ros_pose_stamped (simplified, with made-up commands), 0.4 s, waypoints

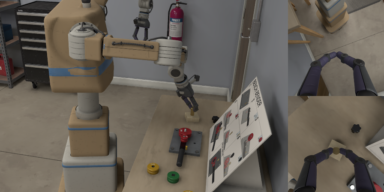R 490 -77 922, 40 18 -90, 41 -91 0, 13, tips 0 -14 145, 0 15 146. L 279 467 1066, -15 -20 -97, -82 58 1, 0, tips 0 8 145, 0 -5 146. Base. Camera 165 -1342 1599, 7 90 -43, 100 -7 1
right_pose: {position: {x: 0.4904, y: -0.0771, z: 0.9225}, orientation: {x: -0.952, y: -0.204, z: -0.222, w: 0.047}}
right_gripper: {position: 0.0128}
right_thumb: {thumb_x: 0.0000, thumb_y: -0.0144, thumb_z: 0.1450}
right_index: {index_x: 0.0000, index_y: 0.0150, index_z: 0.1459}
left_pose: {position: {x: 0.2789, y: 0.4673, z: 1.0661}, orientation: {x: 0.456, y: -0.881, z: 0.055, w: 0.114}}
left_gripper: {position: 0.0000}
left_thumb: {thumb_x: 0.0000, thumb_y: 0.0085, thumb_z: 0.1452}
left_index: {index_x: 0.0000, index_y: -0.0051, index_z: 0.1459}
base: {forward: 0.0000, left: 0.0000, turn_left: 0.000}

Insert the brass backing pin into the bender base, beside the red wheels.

right_pose: {position: {x: 0.4894, y: -0.0856, z: 0.9470}, orientation: {x: -0.956, y: -0.188, z: -0.221, w: 0.043}}
right_gripper: {position: 0.0000}
right_thumb: {thumb_x: 0.0000, thumb_y: 0.0144, thumb_z: 0.1283}
right_index: {index_x: 0.0000, index_y: -0.0285, index_z: 0.1161}
left_pose: {position: {x: 0.2789, y: 0.4672, z: 1.0660}, orientation: {x: 0.456, y: -0.881, z: 0.054, w: 0.113}}
left_thumb: {thumb_x: 0.0000, thumb_y: 0.0061, thumb_z: 0.1440}
left_index: {index_x: 0.0000, index_y: -0.0017, index_z: 0.1444}
